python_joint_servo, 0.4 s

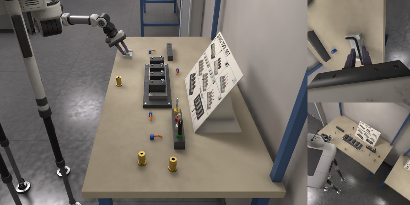R joints -96 78 99 132 111 62 78, 649 117 884, 45 -22 -86, -78 37 -50, 20. Torso joints 677. Base. Camera 122 -1378 1610, 35 74 -57, 90 -44 0
arm.servo_j([-1.675, 1.355, 1.724, 2.299, 1.941, 1.085, 1.357])
arm.gripper.move(0.020)
torso.move(0.677)
base.move(0.000, 0.000, 0.000)

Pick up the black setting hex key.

arm.servo_j([-1.674, 1.355, 1.725, 2.300, 1.944, 1.084, 1.355])
arm.gripper.move(0.000)
